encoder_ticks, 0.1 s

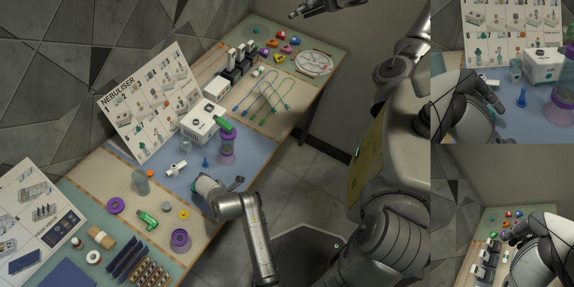R joints 57 128 -33 136 -95 82 -15, 412 -453 1305, 78 5 -63, -21 -92 -33, 104, tips 9 -10 133, 25 112 135, 7 113 135, -11 113 131. L joints 13 26 -41 122 23 -60 57, 516 20 895, -9 -58 -81, -98 18 -2, 25, tips 14 -22 134, 17 -80 136, 7 -47 80, -11 -43 72. Torso joints 802. Base. Camera 331 572 1915, 19 -56 -81, -94 -35 2
2692,3503,1670,3599,966,2983,1875,104,9,-10,133,25,112,135,7,113,135,-11,113,131,2191,2345,1585,3433,2310,1363,2701,25,14,-22,134,17,-80,136,7,-47,80,-11,-43,72,802,0,0,2048

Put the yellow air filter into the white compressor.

2691,3503,1671,3599,965,2983,1876,104,9,-10,133,25,112,135,7,113,135,-11,113,131,2179,2330,1569,3410,2284,1366,2699,26,14,-21,134,16,-79,136,6,-47,80,-11,-43,71,802,0,0,2048
